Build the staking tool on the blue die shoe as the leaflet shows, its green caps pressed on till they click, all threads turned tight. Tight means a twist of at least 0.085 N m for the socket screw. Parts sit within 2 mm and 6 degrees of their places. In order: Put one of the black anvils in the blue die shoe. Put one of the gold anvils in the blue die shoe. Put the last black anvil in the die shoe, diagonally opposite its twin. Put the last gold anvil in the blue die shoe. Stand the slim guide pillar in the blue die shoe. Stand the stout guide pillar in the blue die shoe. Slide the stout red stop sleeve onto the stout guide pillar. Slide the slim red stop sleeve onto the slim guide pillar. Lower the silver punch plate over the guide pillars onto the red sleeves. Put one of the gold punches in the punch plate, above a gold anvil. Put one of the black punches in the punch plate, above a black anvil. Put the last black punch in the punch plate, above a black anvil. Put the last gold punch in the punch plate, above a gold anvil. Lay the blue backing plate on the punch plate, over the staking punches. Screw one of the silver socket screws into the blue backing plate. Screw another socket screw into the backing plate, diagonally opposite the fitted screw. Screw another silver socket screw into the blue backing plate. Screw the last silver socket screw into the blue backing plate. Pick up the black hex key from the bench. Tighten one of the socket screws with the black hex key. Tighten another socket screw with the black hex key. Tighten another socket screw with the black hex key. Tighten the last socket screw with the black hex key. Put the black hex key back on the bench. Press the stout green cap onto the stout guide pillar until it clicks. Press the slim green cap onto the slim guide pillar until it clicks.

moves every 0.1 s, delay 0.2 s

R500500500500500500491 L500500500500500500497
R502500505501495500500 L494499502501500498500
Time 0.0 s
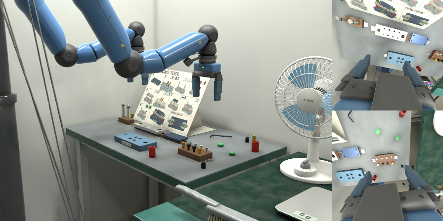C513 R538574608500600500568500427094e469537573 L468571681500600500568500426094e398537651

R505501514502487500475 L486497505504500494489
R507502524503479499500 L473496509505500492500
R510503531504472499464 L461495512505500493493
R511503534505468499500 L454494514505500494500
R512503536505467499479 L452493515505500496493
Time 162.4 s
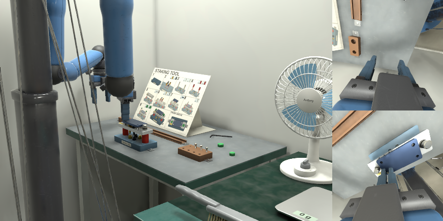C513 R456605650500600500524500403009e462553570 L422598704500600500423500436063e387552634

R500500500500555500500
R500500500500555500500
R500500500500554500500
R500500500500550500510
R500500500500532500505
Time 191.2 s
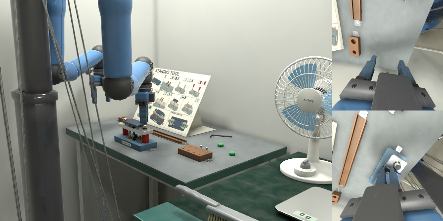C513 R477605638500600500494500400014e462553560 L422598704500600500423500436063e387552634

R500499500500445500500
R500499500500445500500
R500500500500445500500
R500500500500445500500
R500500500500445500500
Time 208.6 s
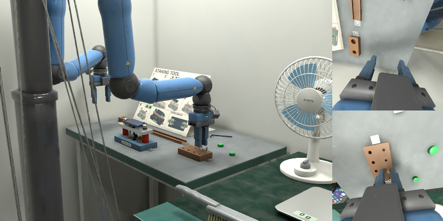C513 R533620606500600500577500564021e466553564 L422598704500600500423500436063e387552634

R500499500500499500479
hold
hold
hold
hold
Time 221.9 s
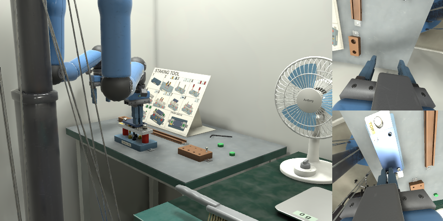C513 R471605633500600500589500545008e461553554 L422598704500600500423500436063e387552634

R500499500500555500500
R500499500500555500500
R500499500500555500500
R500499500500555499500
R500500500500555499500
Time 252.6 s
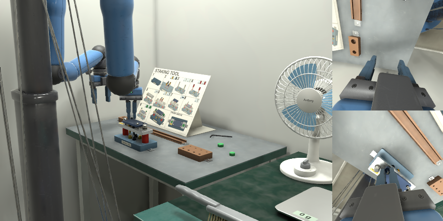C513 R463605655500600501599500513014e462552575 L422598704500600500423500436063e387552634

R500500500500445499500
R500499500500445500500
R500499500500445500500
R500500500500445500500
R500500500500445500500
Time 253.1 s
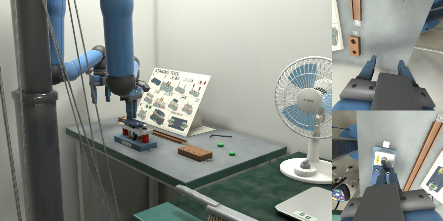C513 R463605655500600500539500592014e462552575 L422598704500600500423500436063e387552634

R500500500500445500500
R500500500500446500500
R500499500500446500500
R500499500500445500500
R500500500500449500500
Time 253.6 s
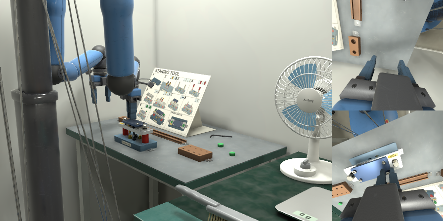C513 R463605655500600500448500586014e462552575 L422598704500600500423500436063e387552634

R500500500500468500500
hold
hold
R500500500500500500486
hold
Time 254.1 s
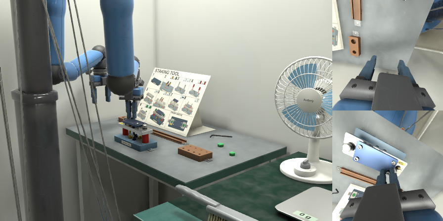C513 R463605655500600500402500522014e462552575 L422598704500600500423500436063e387552634

hold
hold
hold
hold
hold
hold
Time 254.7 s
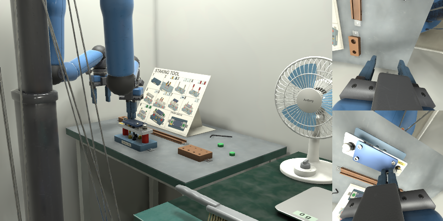C513 R463605655500600500402500522008e462552575 L422598704500600500423500436063e387552634

R500500500500523500500
R500500500500547500500
R500500500500554500500
R500500500500554500500
R500500500500555500500
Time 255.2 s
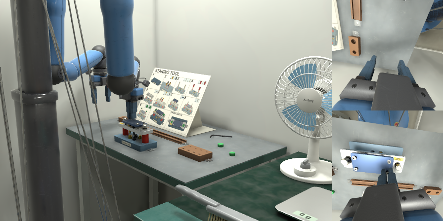C513 R463605655500600500422500562008e462552575 L422598704500600500423500436063e387552634

R499500500500555500500
R499500500500555500500
R500500500500555500500
R500500500500554500500
R500500500500554500500
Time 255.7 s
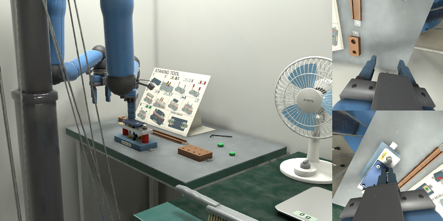C513 R463605655500600500505500600008e462552575 L422598704500600500423500436063e387552634

R499500500500555500500
R500500500500555500500
R500500500500555500500
R500500500500555500500
R500500500500555500500
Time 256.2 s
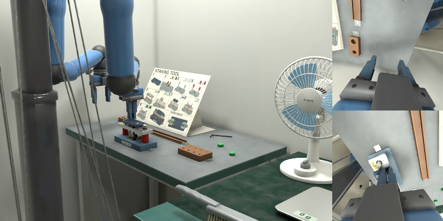C513 R463605655500600500589500546008e462552575 L422598704500600500423500436063e387552634

R500500500500555500500
R500500500500555500500
R500500500500554500500
R500500500500554500500
R500500500500555500500
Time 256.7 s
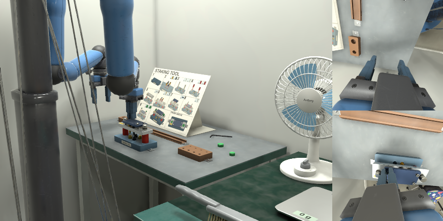C513 R463605655500600500578500438008e462552575 L422598704500600500423500436063e387552634

R500500500500555500500
R500500500500555500500
R500500500500555500500
R500500500500555500500
R500500500500555500500
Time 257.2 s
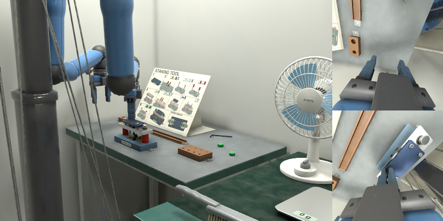C513 R463605655500600500485500401008e462552575 L422598704500600500423500436063e387552634

R500500500500555500500
R500500500500554500500
R500500500500551500510
R500499500500532500506
hold
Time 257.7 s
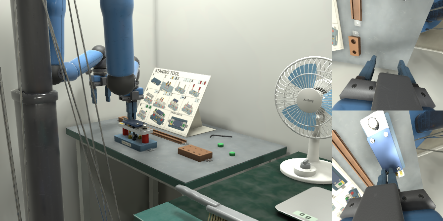C513 R463605655500600500411500453008e462552575 L422598704500600500423500436063e387552634

hold
R500500500500500500500
hold
R500500500500496500500
R500500500500477500500
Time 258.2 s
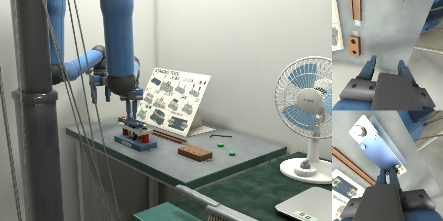C513 R463605655500600500402500480014e462552575 L422598704500600500423500436063e387552634

R500500500500456500500
R500500500500447500500
R500500499500445500500
R500499499500445500500
R500499500500445500500
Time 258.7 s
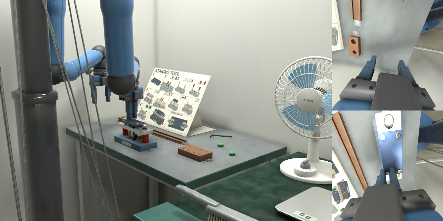C513 R463605655500600500427500432014e462552575 L422598704500600500423500436063e387552634

R500500500500445500500
R500500500500445500500
R500500500500446500500
R500500500500446500500
R500500500500445500500
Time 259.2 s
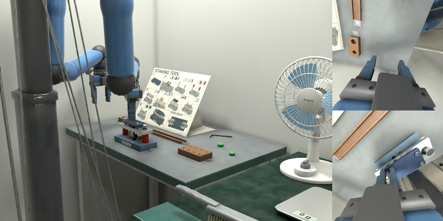C513 R463605655500600500523500403014e462552575 L422598704500600500423500436063e387552634

R500500500500445500500
R500500500500445500500
R500499500500445500500
R500499500500445500500
R500500499500445500500
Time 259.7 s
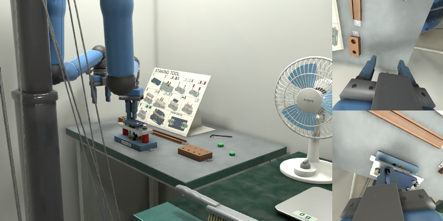C513 R463605655500600501598500481014e462552575 L422598704500600500423500436063e387552634

R500500499500446500500
R500500500500446499500
R500500500500445499500
R499500500500445500500
R499499500500445500500
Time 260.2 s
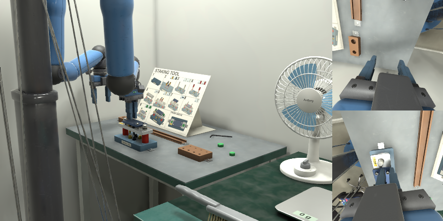C513 R463605655500600500573500568014e462552575 L422598704500600500423500436063e387552634

R500499500500445500500
R500500500500445500500
R500500500500446500500
R500500500500446500500
R500500500500445500500
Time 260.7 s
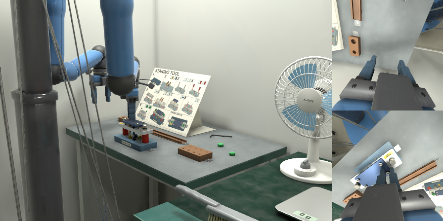C513 R463605655500600500467500594014e462552575 L422598704500600500423500436063e387552634

R500500500500445500500
R500500500500449500500
R500499500500468500500
hold
R500500500
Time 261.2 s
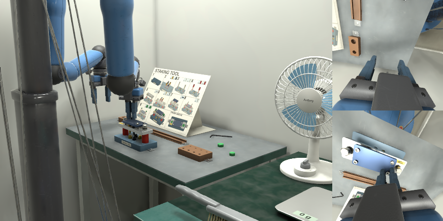C513 R463605655500600500403500526014e462552575 L422598704500600500423500436063e387552634

R500500500500500500486
hold
hold
hold
hold
hold
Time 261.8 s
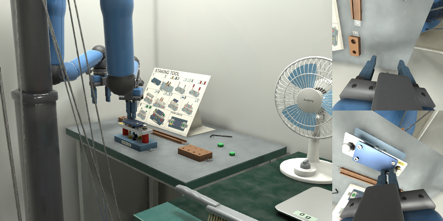C513 R463605655500600500402500522009e462552575 L422598704500600500423500436063e387552634

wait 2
R500500500500523500500
R500500500500547500500
R500500500500554500500
R500500500500554500500
R500500500500555500500
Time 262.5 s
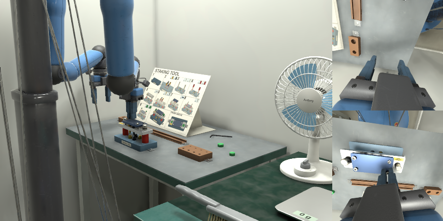C513 R463605655500600500422500562009e462552575 L422598704500600500423500436063e387552634

R500500500500555500500
R500500500500555500500
R500500500500555499500
R500500500500555499500
R500500500500554500500
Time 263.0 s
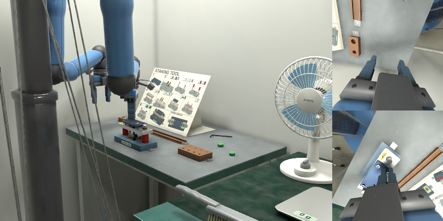C513 R463605655499600500504500600009e462552575 L422598704500600500423500436063e387552634

R500500500500554500500
R500500500500555500500
R500500500500555500500
R500500500500555500500
R500500500500555500500
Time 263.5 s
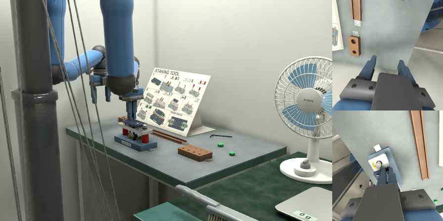C513 R463605655500600500589500546009e462552575 L422598704500600500423500436063e387552634

R500500500500555500500
R500500500500555500500
R500500500500555500500
R500500500500555500500
R500500500500554500500
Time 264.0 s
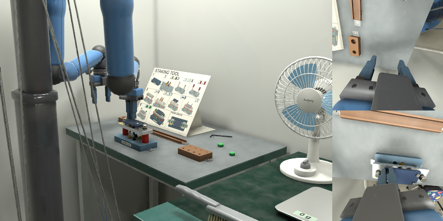C513 R463605655500600500584500446009e462552575 L422598704500600500423500436063e387552634

R500500500500554500500
R500500500500555500500
R500500500500555500500
R500500500500555500500
R500500500500555500500
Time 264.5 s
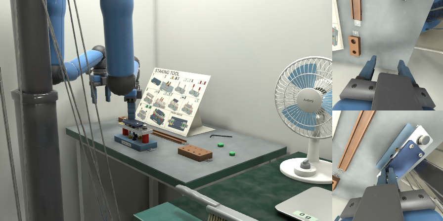C513 R463605655500600500485500401009e462552575 L422598704500600500423500436063e387552634

R500500500500555500500
R500500500500555500500
R500500500500551500510
R500500500500531500505
R500500500500510500500
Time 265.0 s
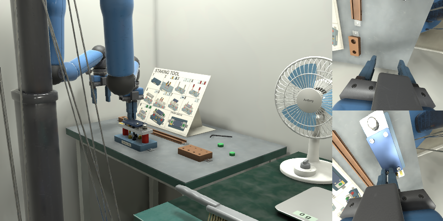C513 R463605655500600500407500463009e462552575 L422598704500600500423500436063e387552634

hold
hold
R500500500500500500500
R500500500500496500500
R500499500500477500500
